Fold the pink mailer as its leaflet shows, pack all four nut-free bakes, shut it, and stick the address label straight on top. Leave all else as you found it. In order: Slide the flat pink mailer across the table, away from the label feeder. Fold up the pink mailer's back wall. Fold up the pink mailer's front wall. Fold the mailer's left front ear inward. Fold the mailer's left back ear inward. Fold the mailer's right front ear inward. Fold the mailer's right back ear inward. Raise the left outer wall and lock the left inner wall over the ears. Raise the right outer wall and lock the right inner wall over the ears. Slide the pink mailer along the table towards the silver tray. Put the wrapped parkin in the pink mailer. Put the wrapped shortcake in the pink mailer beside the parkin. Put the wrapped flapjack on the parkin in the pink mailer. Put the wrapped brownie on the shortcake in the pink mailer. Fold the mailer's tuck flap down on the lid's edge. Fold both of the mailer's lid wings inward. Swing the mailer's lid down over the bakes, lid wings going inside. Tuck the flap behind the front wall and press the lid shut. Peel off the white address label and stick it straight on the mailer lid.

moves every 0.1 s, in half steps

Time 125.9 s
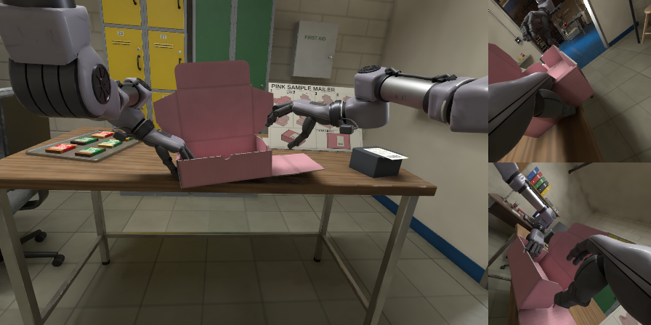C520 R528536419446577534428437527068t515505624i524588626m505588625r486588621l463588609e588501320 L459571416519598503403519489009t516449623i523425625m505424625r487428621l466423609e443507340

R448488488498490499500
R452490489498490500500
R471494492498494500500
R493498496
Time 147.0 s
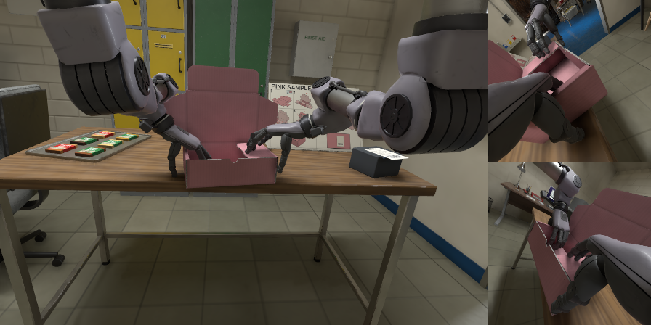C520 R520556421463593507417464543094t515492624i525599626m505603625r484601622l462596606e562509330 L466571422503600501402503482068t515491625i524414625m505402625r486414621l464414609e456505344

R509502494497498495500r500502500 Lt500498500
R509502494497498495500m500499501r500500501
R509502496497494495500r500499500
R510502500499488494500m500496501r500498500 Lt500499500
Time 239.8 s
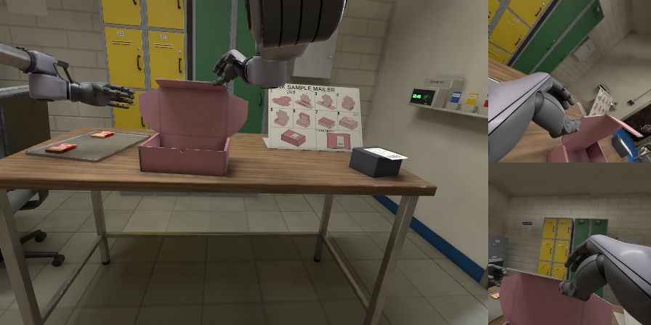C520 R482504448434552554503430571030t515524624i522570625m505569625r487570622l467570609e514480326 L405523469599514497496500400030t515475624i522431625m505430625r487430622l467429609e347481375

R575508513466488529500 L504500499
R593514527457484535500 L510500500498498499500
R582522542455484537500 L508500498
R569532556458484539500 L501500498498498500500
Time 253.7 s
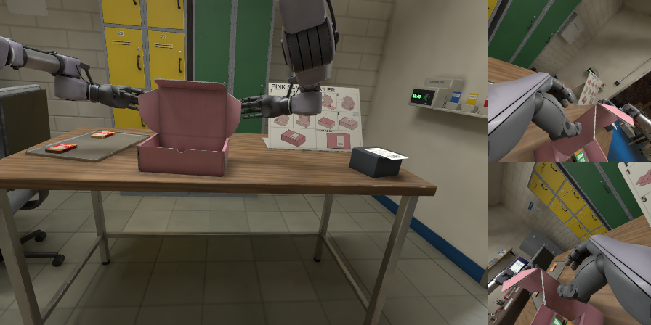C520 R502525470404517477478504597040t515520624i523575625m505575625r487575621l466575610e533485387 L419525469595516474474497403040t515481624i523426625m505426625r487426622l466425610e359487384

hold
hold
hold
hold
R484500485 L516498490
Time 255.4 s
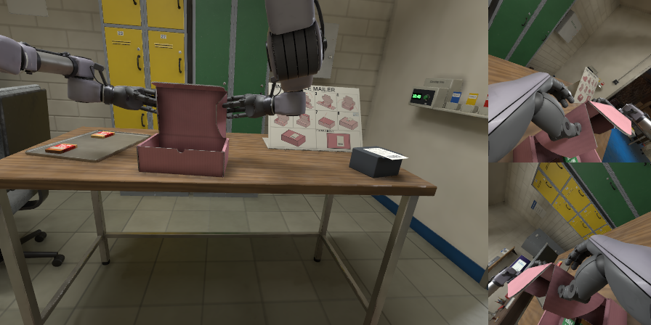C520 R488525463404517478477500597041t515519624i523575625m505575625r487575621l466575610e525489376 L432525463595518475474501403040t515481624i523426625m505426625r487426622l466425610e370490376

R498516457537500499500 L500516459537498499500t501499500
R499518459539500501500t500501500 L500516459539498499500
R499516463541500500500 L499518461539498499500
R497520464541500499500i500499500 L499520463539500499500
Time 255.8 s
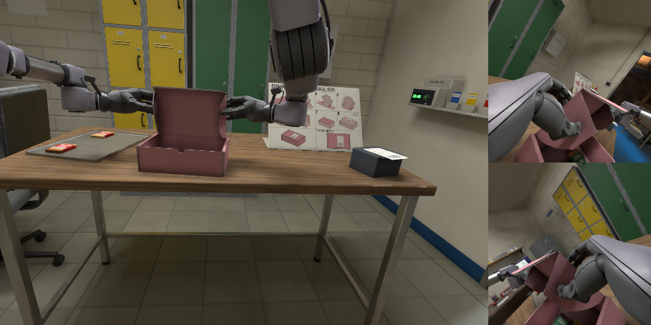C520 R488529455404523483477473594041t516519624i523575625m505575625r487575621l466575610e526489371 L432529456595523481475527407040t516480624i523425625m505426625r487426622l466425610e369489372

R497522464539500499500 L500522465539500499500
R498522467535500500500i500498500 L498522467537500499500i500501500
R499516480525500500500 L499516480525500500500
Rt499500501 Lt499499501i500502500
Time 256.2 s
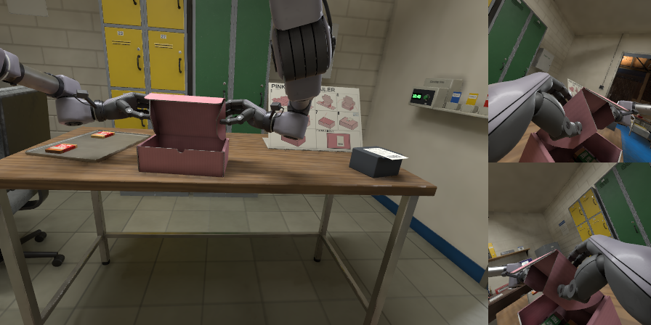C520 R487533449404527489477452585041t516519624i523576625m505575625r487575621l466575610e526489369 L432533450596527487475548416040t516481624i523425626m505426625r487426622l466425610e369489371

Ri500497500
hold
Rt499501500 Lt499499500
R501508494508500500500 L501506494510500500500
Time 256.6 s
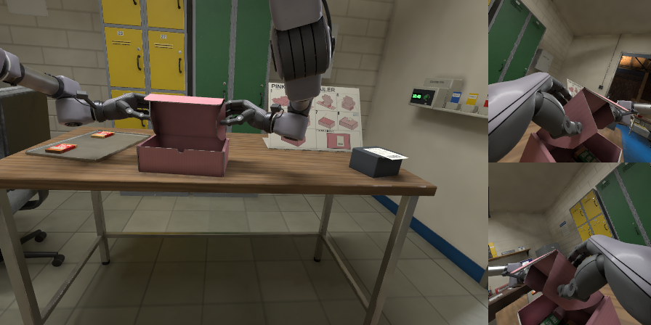C520 R487533449404527489477451584041t515519625i523575626m505575625r487575621l466575610e526489370 L432533450595527487475549416040t516481625i523425626m505426625r487426622l466425610e369489371

R502520483527500500500 L502518483527500500500
R502528473541500499500 L504530474539500501500t499500499i500502499
R499534471545500500500t499501499i500497499 L504534474545500500500
R500536473545500500500 L504536474547500499500
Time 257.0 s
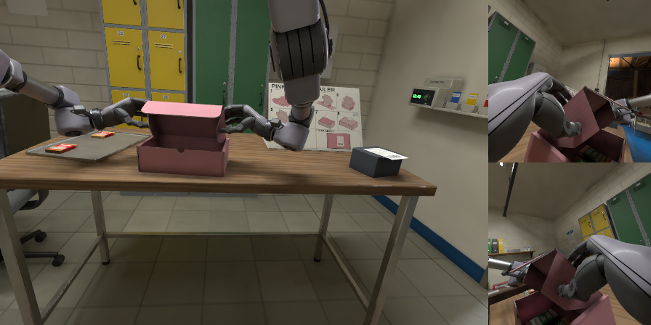C520 R488538444404529497477433570041t515519625i523575626m505575625r487575621l466575610e526489374 L432538445595529494475567430040t515481625i523426625m505426625r487426622l466425610e370490374

R499536478545500500500 L503536477545500500500
R500528482535500500500 L502528483535500500500
R500514492518498500500t500502500i500497500 L500514492518502500500
L501504498t499498499i500501500
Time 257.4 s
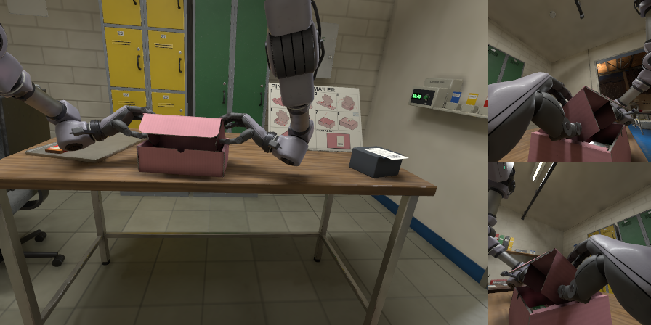C520 R488543441404529504477418552041t514519624i523575625m505575625r487575621l466575610e525488383 L432543442596529501475582449041t515481624i523426625m505426625r487426622l466425610e373491380

Lt499498500
hold
Lt500499500i500500501r500501500
R502500500t501502499i500496499 Lt501495499i500502500m500501500r500504500l501504500
R520494497 Lt501490499i500504500m500502500r500505500l501505500
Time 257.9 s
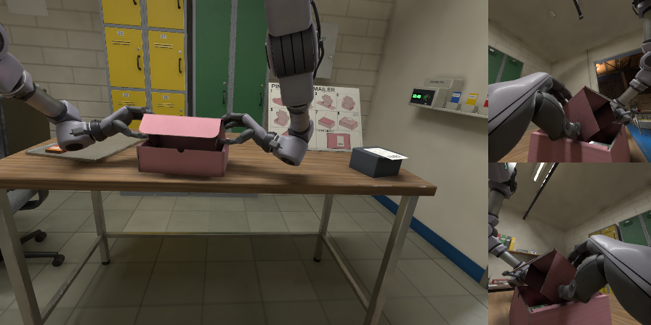C520 R488543441405530503476418552041t514519624i523575625m505575625r487575621l466575610e525488384 L432544442596530500475582449040t514481624i523425626m505426625r487427622l466426610e373491380

R538486495 Lt501492499
R542476488499498496500t501502500i500497500 Lt501495500r500503500l501503500
R527466477499496494500 Lm500502500r500501500
R507452461498494490500t500499501i500502501 Lt500499500i500502500
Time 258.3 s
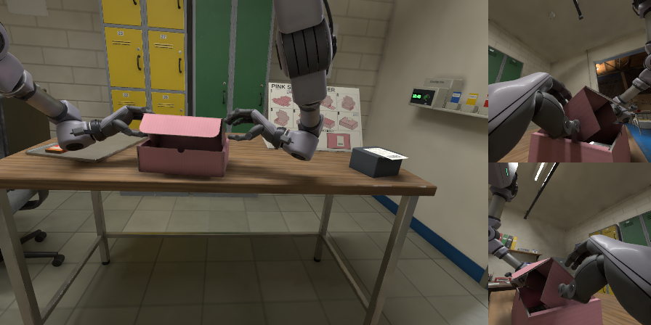C520 R495539439405532502473419552037t515521624i523571625m505575625r487575621l466575610e530488376 L432543442596529500475582449035t515476624i523426626m505427625r487430622l467431610e373491380

R490442451497492486500i500503500 Lt500501500m500501500
R479438447497490486500
R472444451499490486500
R464462461500492490500 Lt500501500i500501499
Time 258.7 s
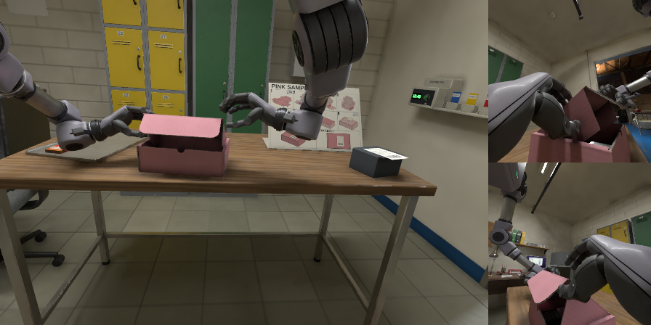C520 R491528429409542495462423551040t515519624i523574625m505575625r487575621l466575610e534485355 L432543442596529500475582449036t515477624i523426626m505427625r487430622l467431610e373491380

R459486473499496494500
R454510488500498498500 Li500501500
R457526502
R469534516 Lt500501500
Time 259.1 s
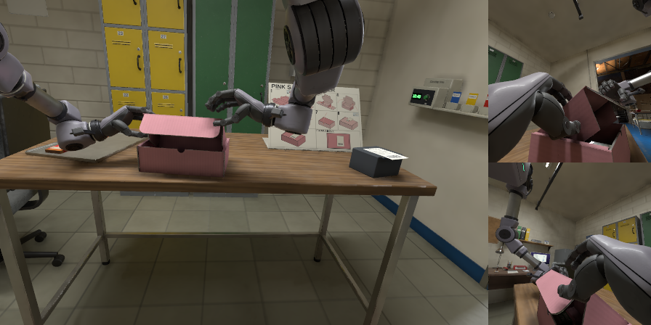C520 R482528425411544493458425551040t515519624i523574625m505575625r487575621l466575610e528486351 L432543442596530500475582449036t515478624i523426626m505427625r487430622l467431610e373491380

R481536525
R494534534
R499532537
R501522529t498500500
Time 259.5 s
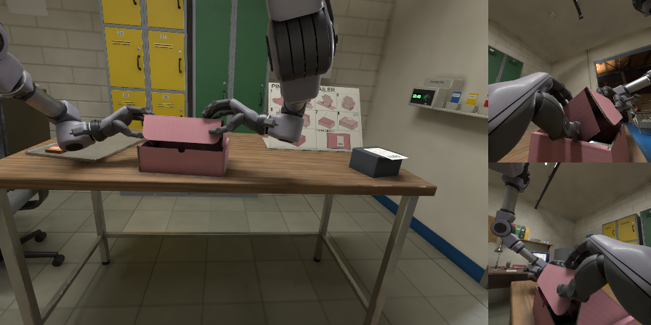C520 R480535431411544492459425551040t517520624i523574625m505575625r487575621l466575610e523489360 L432544442595530500475582449037t514479624i523426626m505427625r487430622l467431610e373491380

Rt497499500 Lt501501501m500498500r500496500l499494500
hold
Lt501500500
L500500500502500501500
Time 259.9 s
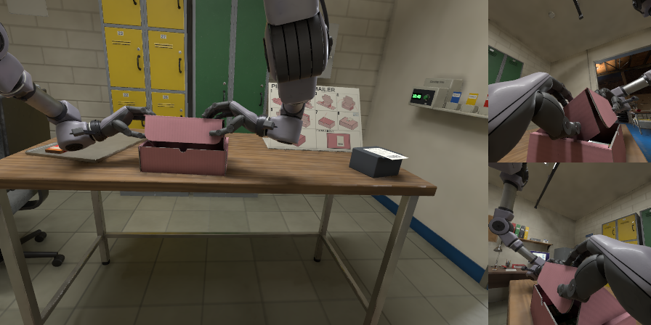C520 R480536433411544492458425551040t516520624i523574625m505575625r487575621l466575610e523490362 L432544442596530500475582449039t514480625i523427626m505426625r487426622l466426610e373491380

R502508501506496501500t497498499 L501500498505504513500
R502516501513494501500 L501498494508508527500
R502520501516492500500t497498500 L498498492510512535500
R504520499518492500500 L498498492513512538500
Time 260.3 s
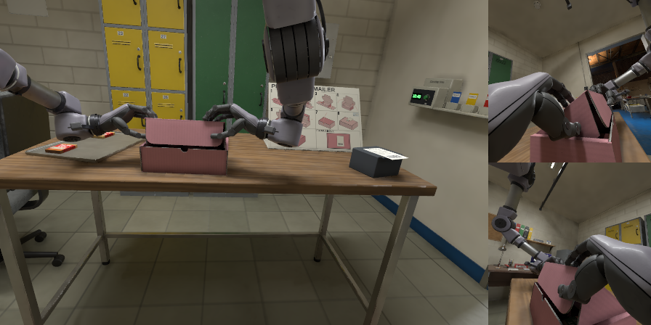C520 R481539433411544492457421544040t515520624i523575625m505575625r487575621l466575610e522490366 L432544441590544498459579455040t514481624i523427626m505426625r487426622l466425610e371490375

R503520497518496500500t499502500i500499500m500499500r500497500l500498500 L499500494513514538500t501500500i500499500
R501520496516498500500t500507499i500497500m500498500r500500501l500500499 L499500496513514538500
R500522492516498500500t500510498i500495499m500497499r500496500l501496500 L500502498515516538500
R500524490515498501500t499506499r500499500 L497506497515514536500
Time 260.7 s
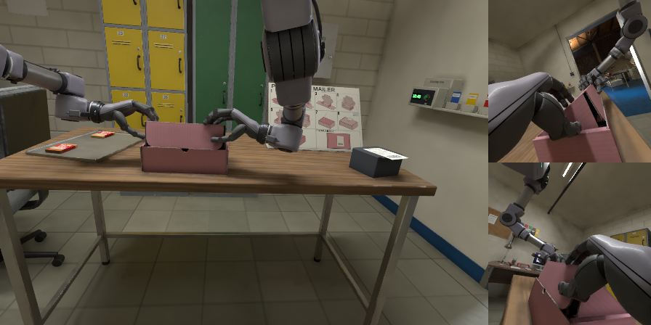C520 R481542432411544496457416533038t518525623i523577625m505579626r487575622l466574609e522490371 L431545440574567495435569468041t515480624i523424626m505425625r487426622l466425610e370489369

R498522490510500498500 L497508495508510525500
R496518491503500497500t497504500i499490499m500491499 Li500505499
Rt497508498i499485498m500488498r500497499 L502510491
Rt497513496i499482498m500486498r500496499 L502510491i499508499m500503499
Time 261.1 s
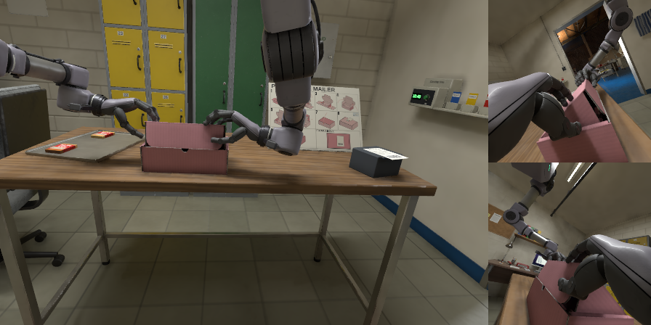C520 R482543432410544499458414528037t520530623i524581625m505582626r486578622l467571610e522490372 L431544441567574495428564474044t515481624i523420625m505424625r487426622l466425610e371489368

R496510491r500496499 L500510492500500502500i499509500m500503500
R511498487t497510497i499483498r500497499 L500514492503500503500i499510500m500503500
R529486483t496504499i499484498m500488498 L502518489507498502500i499511499m500504500
R545476483t496497501i499490498m500490498r500498500 L506520490509498502500
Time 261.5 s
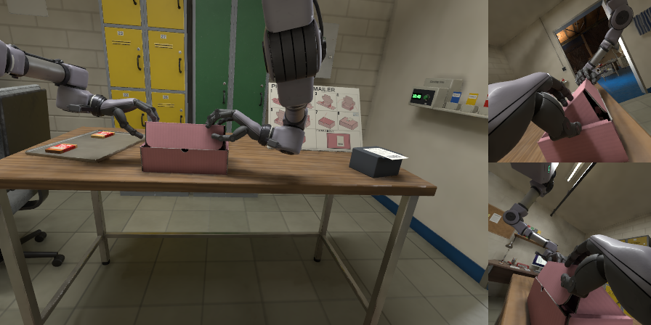C520 R484542431410544499457414529019t518539620i522567624m505579626r487575621l467571610e524490370 L430545441567574498428565475044t515481624i523420626m505423626r487426622l466425610e371489367

R548470485i500498500m500489498l501496500 L506522490509498504500i499514498m500505499
R538474487t498482504i501509502m500499500l499504500 L504526489510498506500i499514498m500505499
R527480492m500503501 L505532486512498505500i499516498
R515490494 Li498517498
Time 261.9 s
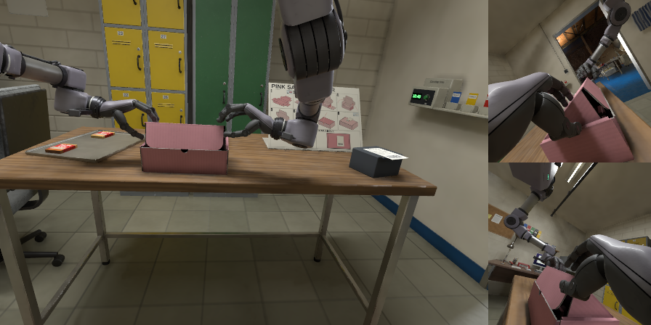C520 R491537429411545498456415529033t515524624i523572625m505572625r487575621l467573610e530488365 L431545441568573505429568479044t515481624i524419625m505424626r487426622l466425610e371489366

R503500497 L503500497500500500500i498519498m500506499
R499504496t500498500 Li498521498
Li498520497
Li499511498m500498500
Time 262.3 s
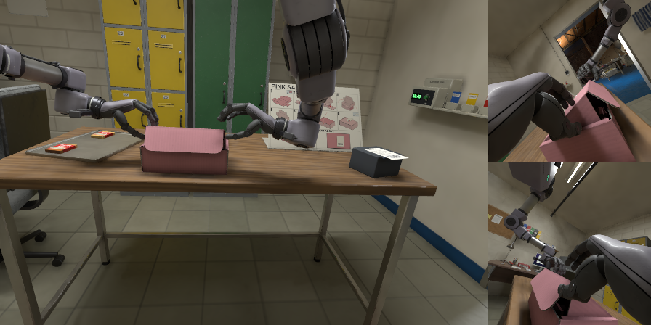C520 R492537429411545498456415529039t515520624i523574626m505574625r487575621l466575610e530488365 L431545441569572505430568479034t515481624i522434624m505429625r487426622l466425610e371489366

Li499506499m500496500
R500500500 Li500502500
L499510496502500501500i500499500
R504500499 L500534490516500506500i500498500
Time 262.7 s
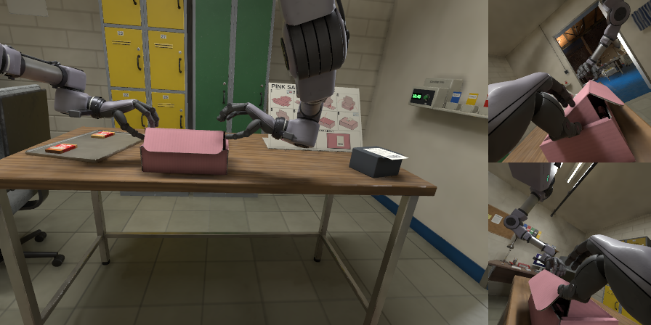C520 R492537429411545498456415529040t515519624i523574626m505574625r487575621l466575610e530488365 L431546440568573506429568479035t515481624i522435624m505426625r487426622l466425610e371489366

R507498496 L502556483527500510500i500496500
R507498496 L503550485527500508500i500496500
L502532491520500506500i500495501
L500520498515500505500i500497501
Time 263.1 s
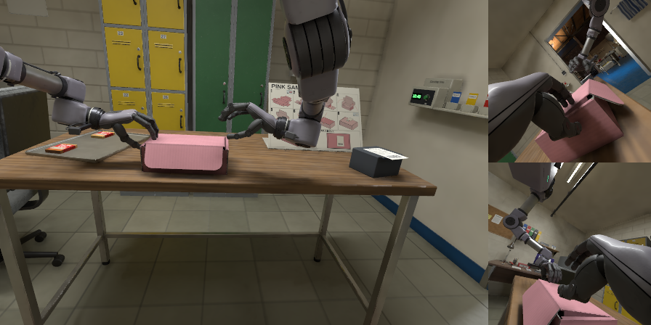C520 R493536429411545498456415529040t515519624i523574626m505574625r487575621l466575610e531487365 L431554439565574518426567491039t515481624i523429625m505426625r487426622l466425610e373489365

L501520498515500503500i500498501
hold
hold
Lm500501501
Li500504500
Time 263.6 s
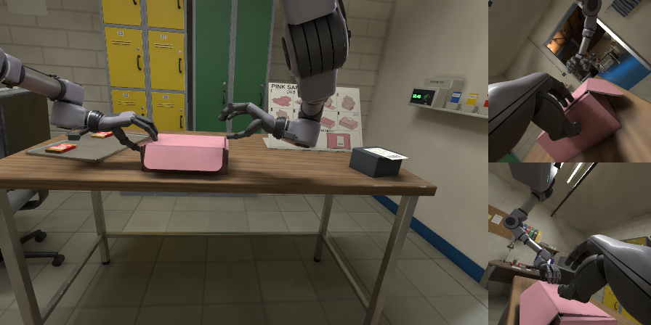C520 R492537429411545498456415529040t515519624i523574626m505574625r487575621l466575610e531487365 L430555439565573523426567495042t515481624i523423626m505425625r487426622l466425610e373489365

Li500505500
Li499506499
R503500497
R505502497
Li499507499
hold
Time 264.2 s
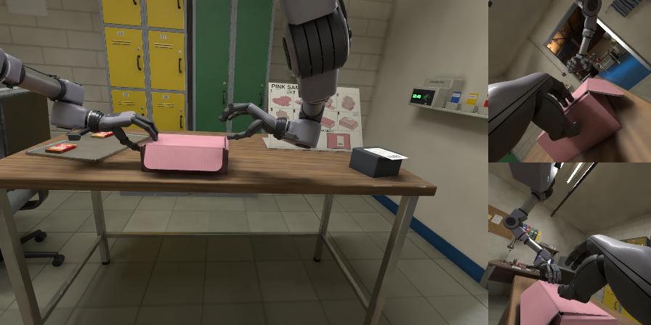C520 R493537428411545498456415529040t515519624i523574626m505574625r487575621l466575610e531487365 L431555439565572523426567495041t515481624i523424625m505425625r487426622l466425610e373489365

Lm500502500
Li499508500
hold
hold
Li499509499
L504506499
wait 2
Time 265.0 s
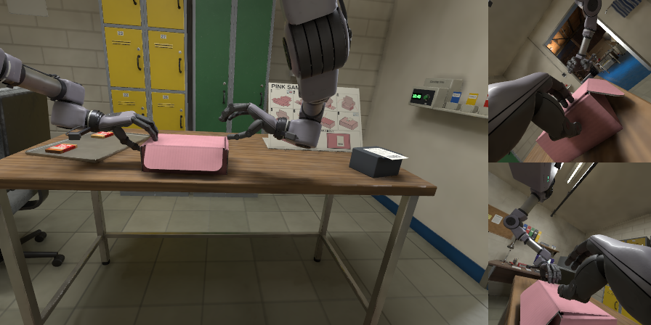C520 R493537428411545498456415529040t515519624i523574626m505574625r487575621l466575610e531487365 L431555439565573523426567495040t515481624i523425626m505426626r487426622l466425610e373489365

L501508498i499509498
hold
L502500500500500500500
L500498498i499509499
L500494498499500502500m500499500
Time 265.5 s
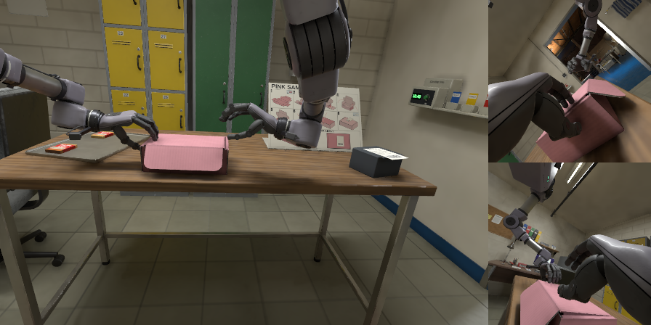C520 R493537428411545498456415529040t515519624i523574626m505574625r487575621l466575610e531487365 L431555439565572523427568496038t515481624i523428625m505427625r487426622l466425610e373489365

L495488497
L491476496i500504499
L485464495498498500500i500501500
L478454493i500499500
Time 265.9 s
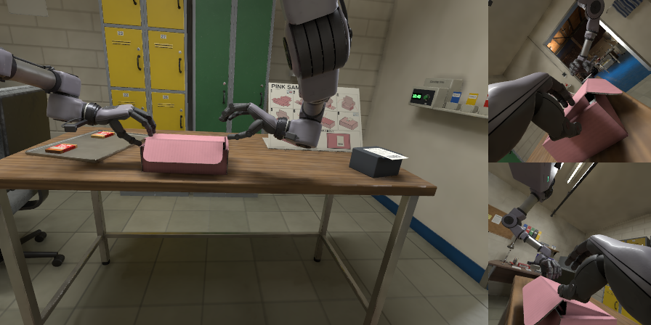C520 R493537428411545498456415529040t515519624i523574626m505574625r487575621l466575610e531487365 L429549438564573523426567494037t515481624i522432624m505426625r487426622l466425610e371488362

L473446490i500497501
L466442488i500496501
L473454490i500495501
hold
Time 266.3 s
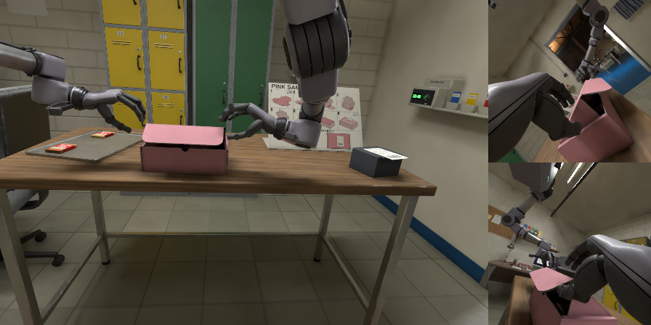C520 R493537428411545498456415529040t515519624i523574626m505574625r487575621l466575610e531487365 L423539435564574523425566494039t515481624i523428626m505426625r487426622l466425610e361483356

L500494500i500497500
hold
hold
R498504499500502500500t500496500i500504500m500504500r500504500l499504500 L491506514501502504500
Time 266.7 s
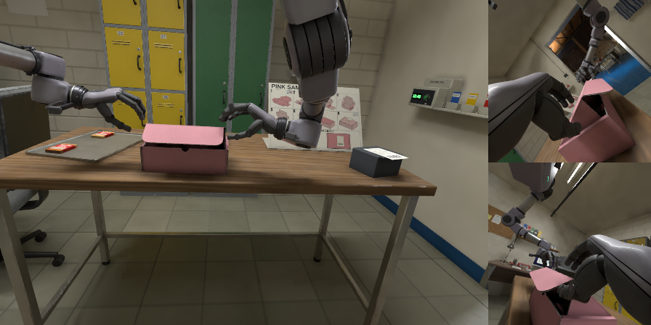C520 R493537428411545498456415529040t515519624i523574626m505574625r487575621l466575610e531487365 L423539436564573523426567494040t515481624i523426626m505426625r487426622l466425610e360482356

R495508497500504500500t500493500i501507500m500507500r499507500l499507500 L482512535502506510500
R493512498500506500500t500491500i501508500m500509500r499508500l498508500 L474514554503508514500
R493514498500506500500t500494500m500506500 L472516556503508514500
R491514496499508502500 L474516556503506514500
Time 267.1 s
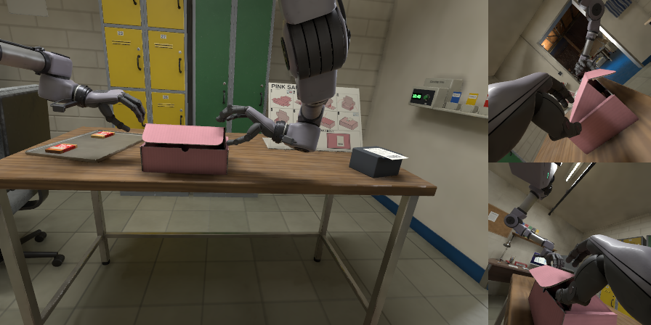C520 R492539428411545502458415531057t515511624i524582626m505583625r486583621l464583610e530488364 L418542446558578521420560499040t515481624i523426626m505426625r487426622l466425610e359485365

R487512497499510502500r500501500 L476518555501506514500
R479508497499512502500 L481518558499504515500
R468506497499516502500 L485520557499502513500
R464500494499520502500 L489522556497502513500
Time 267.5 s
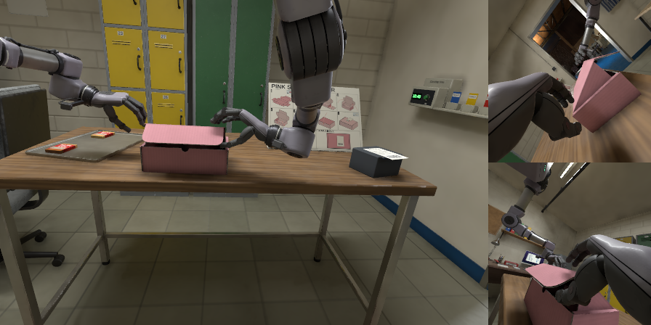C520 R487541427410543510463414536058t515510624i524583626m505583625r486583621l464584610e527488361 L414546458552583519415552501040t515481624i523426626m505426625r487426622l466425610e361487377

R464492494499522502500 L491522556497500513500
R473482498499524502500 L501522555495500512500
R483472498499524502500 L512526551492500510500
R491466498499524502500 L521528546490500509500
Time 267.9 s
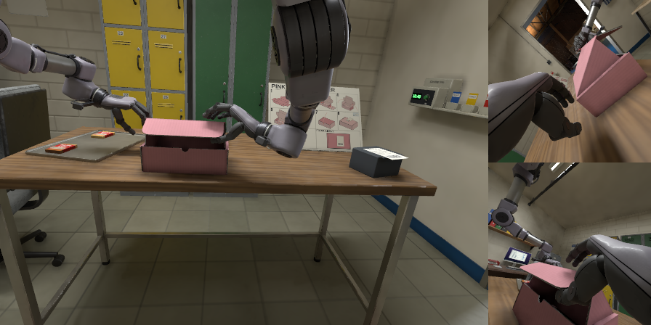C520 R482536427413542524470414542058t515510624i524583626m505583625r486583621l464584610e525487349 L414552469545588515411546500040t515481624i523426626m505426625r487426622l466425610e368490389

R496464501499524504500 L527528543489498507500
R496466499499524504500 L534524537489498505500
R497470495497526505500 L542522529489500505500
R498476484497528505500 L552522520486500503500
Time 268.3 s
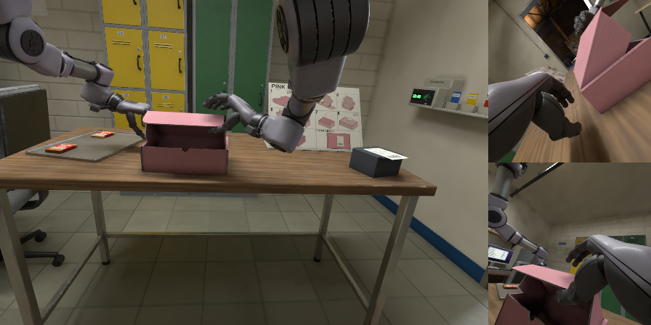C520 R481530427417541539481415549058t515510624i524583626m505583625r486583621l464584610e525483338 L422557475542590508410543495040t515481624i523426626m505426625r487426622l466425610e378490400

R499484471497528505500 L557522513486502501500
R494488466499526504500 L558518509488502501500
R488486468499526502500 L559514505488502501500
R479480482499522502500 L562512502488504501500
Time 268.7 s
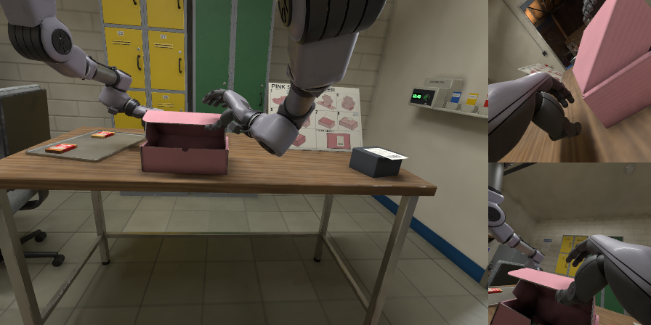C520 R480527422425540553492415552058t515510624i524583626m505583625r486583621l464584610e523478326 L434561477542591498409542493040t515481624i523426626m505426625r487426622l466425610e388489408

R471476501499514502500 L563510497490504500500
R462476521500508502500 L563508495489504498500
R456480533 L562508493489504498500
R466486529 L546506495492504500500
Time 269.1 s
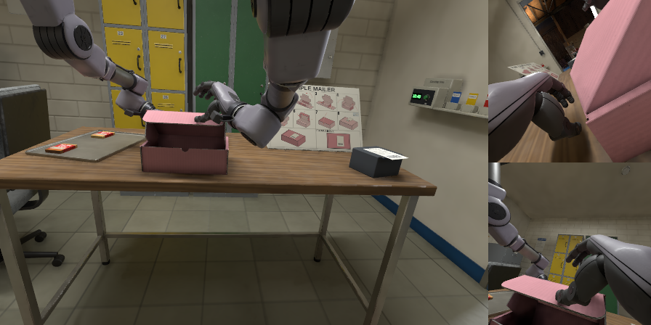C520 R472522426427539557496415553058t515510624i524583626m505583625r486583621l464584610e515478323 L447562475543590490410542492040t515481624i523426626m505426625r487426622l466425610e397487413

R483492516 L524502498
R497498503
hold
hold
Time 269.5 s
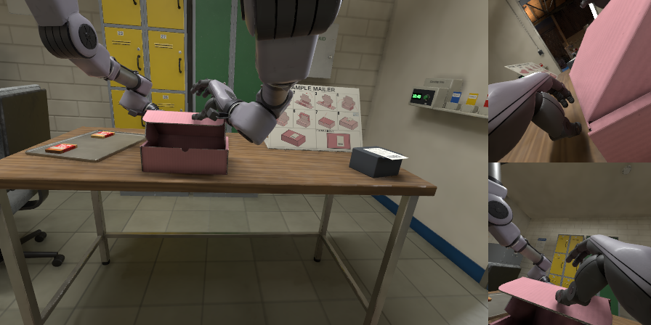C520 R471522427427539557496415553058t515510624i524583626m505583625r486583621l464584610e513479324 L448562475542590489409542493040t515481624i523426626m505426625r487426622l466425610e399487415

L500500500
hold
hold
R498500500
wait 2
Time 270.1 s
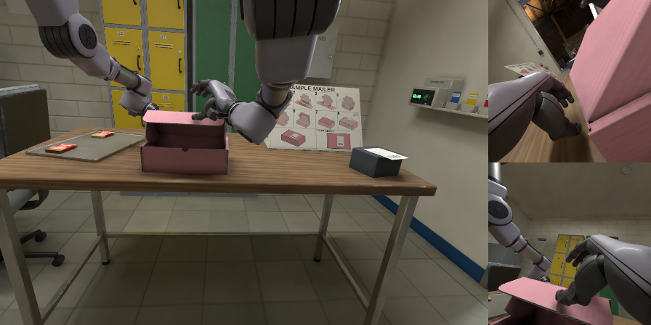C520 R471522427427539557496415553058t515510624i524583626m505583625r486583621l464584610e512479324 L448563475542590489409542493040t515481624i523426626m505426625r487426622l466425610e399487414

hold
R496508501t500503500i500498500m500498500r500498500l500499500 L499500496
R490514502t500505500i500495500m500495500r500495500l501496500 L500500490
R488516501t500505500 L499500488
